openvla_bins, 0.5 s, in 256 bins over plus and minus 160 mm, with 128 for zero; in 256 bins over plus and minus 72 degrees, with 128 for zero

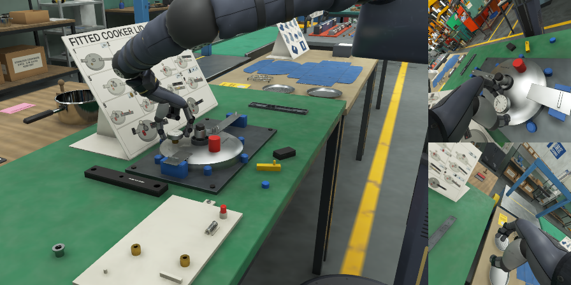R 376 -462 1433, 1 92 40, -82 -22 53, 40, tips 15 19 124, 24 75 125, 6 74 125, -10 40 66, -21 39 60. L -105 -24 1036, 1 92 39, -89 19 -41, 48, tips 15 -15 124, 25 -78 125, 6 -78 125, -10 -42 58, -22 -41 52. Camera 457, -1 -92 -39

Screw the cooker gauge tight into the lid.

128 128 128 128 128 128 108 128 128 128 128 128 128 128 128 128 128 128 128 128 128 128 128 128 128 128 50 95 130 128 128 128 127 128 128 128 128 128 128 129 132 129 130 132
